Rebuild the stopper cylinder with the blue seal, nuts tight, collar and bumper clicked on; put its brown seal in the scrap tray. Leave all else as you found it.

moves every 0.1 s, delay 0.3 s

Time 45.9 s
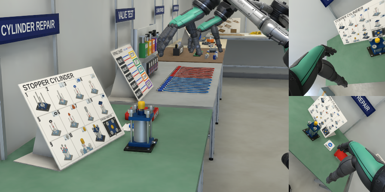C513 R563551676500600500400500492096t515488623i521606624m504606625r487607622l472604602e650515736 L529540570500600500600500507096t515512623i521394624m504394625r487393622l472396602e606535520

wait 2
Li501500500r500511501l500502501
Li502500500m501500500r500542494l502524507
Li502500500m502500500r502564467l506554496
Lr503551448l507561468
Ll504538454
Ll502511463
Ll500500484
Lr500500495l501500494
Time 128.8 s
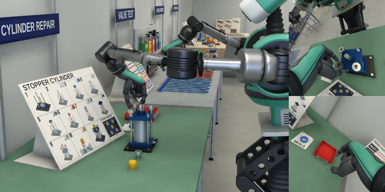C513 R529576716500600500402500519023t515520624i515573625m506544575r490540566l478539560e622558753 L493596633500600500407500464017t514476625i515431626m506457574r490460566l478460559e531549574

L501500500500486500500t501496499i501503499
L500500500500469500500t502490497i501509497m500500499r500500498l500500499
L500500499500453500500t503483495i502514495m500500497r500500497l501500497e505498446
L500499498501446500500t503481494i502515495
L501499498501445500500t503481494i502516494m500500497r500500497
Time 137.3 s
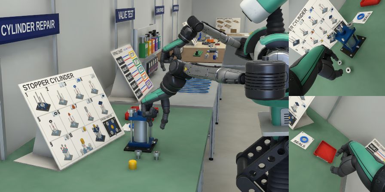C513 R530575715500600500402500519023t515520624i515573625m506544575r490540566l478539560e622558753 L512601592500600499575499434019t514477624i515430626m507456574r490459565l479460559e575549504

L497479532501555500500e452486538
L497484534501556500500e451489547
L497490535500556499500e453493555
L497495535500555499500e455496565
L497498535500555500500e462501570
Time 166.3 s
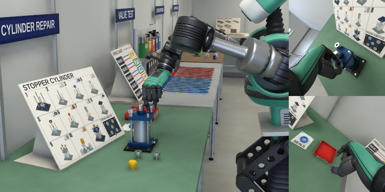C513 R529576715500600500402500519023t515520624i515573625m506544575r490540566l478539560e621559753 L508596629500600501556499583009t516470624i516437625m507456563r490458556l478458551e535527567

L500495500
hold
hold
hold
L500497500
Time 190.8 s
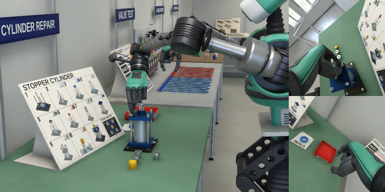C513 R530576716500600500402500519023t515520624i515573625m506544575r490540566l478539560e622559753 L491596618500600500513500599009t514470624i515437625m507455563r490457556l478458551e534528572

L500496498500560500500t500503500i500498500e513489450
L500497499500560500500t500503500i500498500e515496447
L500499499500560500500t500501500i500498500m500500502r500501502l500501501
L500499499500559500500m500501506r500501504l500502503e518512447
L499499499501557500500i500499500m500500506l501502506
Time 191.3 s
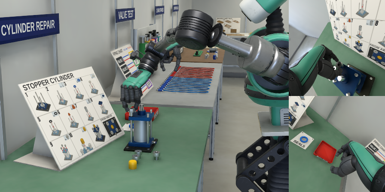C513 R529576716500600500402500519023t515520624i515573625m506544575r490540566l478539560e622558753 L490595618501600500574500568014t514473624i515434625m507455563r490457556l478458551e538522556

L499499499501553500500t501500500m500501504r500501506l501501503e515516465
L500500499501547500500m500500502l500500502
L499500500501542500500m499500502r500501505l500500502
L499500500501540500500r500500502
L499500500501540500500m500500502r500500502
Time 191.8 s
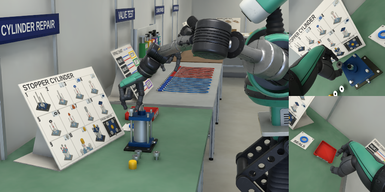C513 R529576716500600500402500519023t515520624i515573625m506544575r490540566l478539560e622558753 L490595618501600499591499458016t514475624i515431625m507456569r490459561l479460556e547528532

L499500500501540499500m500500502l500500502
L499500500500542499500m500500502
L500500501500547499500m500500502
L501500501500552499500m500500502l501501501e479516530
L500500501500556499500
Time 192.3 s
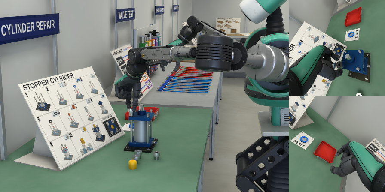C513 R529576716500600500402500519023t515520624i515573625m506544575r490540566l478539560e622558753 L490594618499600499544500410016t515475624i515431626m506456571r490460565l478460558e547537528

L500501501500559499500e476507553
L501502502500561499500
L501503502499561500500
L501504501499561500500e490500566
L501504501498555500500
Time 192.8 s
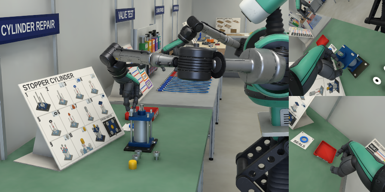C513 R529576716500600500402500519023t515520624i515573625m506544575r490540566l478539560e621559753 L490595618499600500444500417016t515475624i515431626m506456574r490460566l479461560e536544546

L501501501498533500500
L501501499498512500500
L500500498
hold
hold
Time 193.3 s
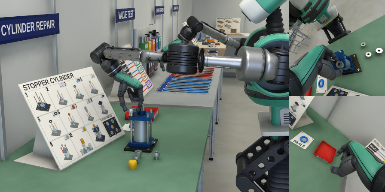C513 R529576716500600500402500519023t515520624i515573625m506544575r490540566l478539560e621559753 L490596619500600501400500497016t515475624i515431626m506456574r490460566l479461560e531546573

Lt500501501i500501500
L500499500500499500500t500497501i500505500
L500500499500497500500
L500500499500493500500t500494500i500506500
L500500499500485500500t500494500i500505500
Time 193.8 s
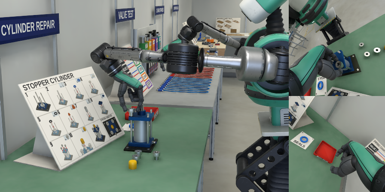C513 R529576716500600500402500519023t515520624i515573625m506544575r490540566l478539560e622559753 L490596618500600500400500499016t515475624i515431626m506456574r490460566l479461560e531545574

L500500500500467500500t501496499i501504499
L500500499500450500500t502490497i502510497m500500498r500500498l500500498e504498450
L500499498501441500500t503484495i502516495m500500497r500500497
L500499497501439500500t504482494i502517494m500500497l501500497
L501499497501439500500t504482495i502518494m500500497r500500497e522493439
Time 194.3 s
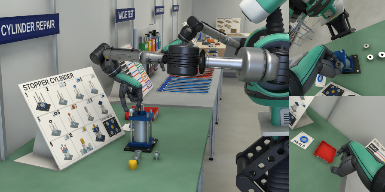C513 R529576716500600500402500519023t515520624i515573625m506544575r490540566l478539560e622558753 L490596619500600499404500473010t514471625i515436626m506456574r490460566l479461560e531546567

L501498498501440501500t505483495i503518494m500500497r500500497l501500497
L501499498501444501500m500500497
L502499498502449501500m500500497r499500497l500500498e521481469
L502499499501453501500m500500497l500500498
L502499499501457500500t505483495m500500497r500499497l500500498
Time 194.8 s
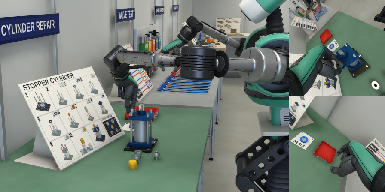C513 R529576716500600500402500519023t515520624i515573625m506544575r490540566l478539560e622558753 L490596618500600498480498402008t513469624i515437626m506456570r491460562l480461556e540543537

L502499499501459500500
L502499500500459500500m500500497r500499498l500499498e503487501
L502499500500458501500e497498505
L501499500500457501500
L501499501499452500500t505484495m500499499r500499499l500499499
